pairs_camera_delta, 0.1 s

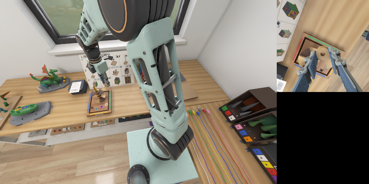R -223 -64 631, 0 57 82, 78 52 -36, 29. Base. Head -10 55. Camera 1479, 0 -57 -82

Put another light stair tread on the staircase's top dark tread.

position x=-57 y=+0 z=-5 rotation rx=+0.5 ry=+3.6 rz=+6.0 grip=-9 | base forward=+0 left=+0 turn_left=+0.0
